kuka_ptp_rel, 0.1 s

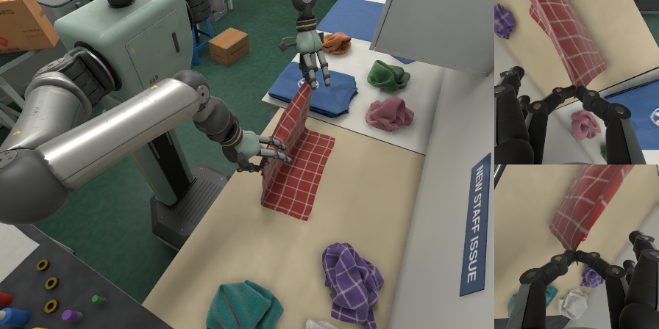R joints 109 45 -99 129 -67 -5 133, 491 -94 1003, 33 28 -90, 66 61 43, 0, tips 0 -11 144, 23 78 145, 0 4 144, -23 78 145. L joints 103 73 -84 127 -78 9 105, 486 268 1044, 31 -29 -91, -66 62 -42, 0, tips 0 6 142, 23 -78 145, 0 -5 145, -23 -78 145. Torso joints 707. Base. Camera 689 -464 1592, -32 49 -81, 87 49 -4

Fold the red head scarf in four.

R: PTP_REL {A1 -0.21, A2 -0.31, A3 -0.46, A4 0.58, A5 -0.07, A6 -0.24, A7 0.50}
L: PTP_REL {A1 -0.37, A2 -0.03, A3 -0.37, A4 0.79, A5 -0.21, A6 -0.54, A7 0.32}
